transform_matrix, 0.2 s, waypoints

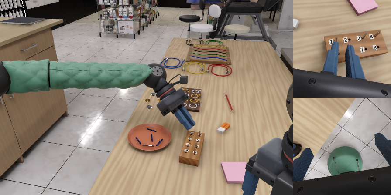R 820 -144 208, 0 0 -100, 0 -100 0, 110. L 1037 261 69, 18 -72 -66, -97 -25 0, 14. Camera 530 -210 547, 50 72 -48, 81 -58 -2
right matrix: 1.000 -0.001 -0.002 0.820 -0.001 -1.000 -0.002 -0.144 -0.002 0.002 -1.000 0.208; gripper: 0.110
left matrix: 0.163 -0.969 0.184 1.037 -0.645 -0.246 -0.724 0.261 0.747 -0.001 -0.665 0.069; gripper: 0.014

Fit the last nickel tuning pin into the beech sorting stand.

right matrix: 1.000 -0.001 -0.001 0.820 -0.001 -1.000 -0.001 -0.144 -0.001 0.001 -1.000 0.208
left matrix: 0.233 -0.954 0.191 1.020 -0.731 -0.301 -0.612 0.270 0.641 0.003 -0.767 0.076
